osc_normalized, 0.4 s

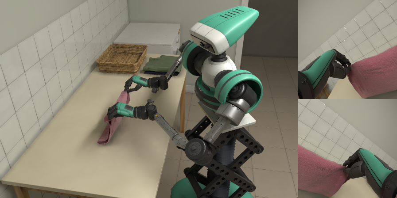R 417 -367 175, 68 -30 -67, 57 -36 74, 0, tips 14 37 124, 22 53 126, 2 53 129, -13 47 122, -28 49 109. L 545 -126 174, 65 -37 -67, -61 27 -74, 0, tips 16 -44 122, 21 -60 127, 4 -56 126, -13 -49 121, -28 -51 109. Base. Camera 676 1178 1046, -21 -83 -52, -96 27 -4

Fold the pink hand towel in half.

[-0.148, 0.082, -0.145, -0.018, -0.024, -0.004, 1.00, 0.000, 0.000, 0.000, 0.000, 0.000, 0.000, 0.000, 0.000, 0.000, 0.000, 0.000, 0.000, 0.000, 0.000, 0.000, -0.151, 0.077, -0.143, -0.025, -0.041, 0.000, 1.00, 0.000, 0.000, 0.000, 0.000, 0.000, 0.000, 0.000, 0.000, 0.000, 0.000, 0.000, 0.000, 0.000, 0.000, 0.000, 0.000, 0.000, 0.000]
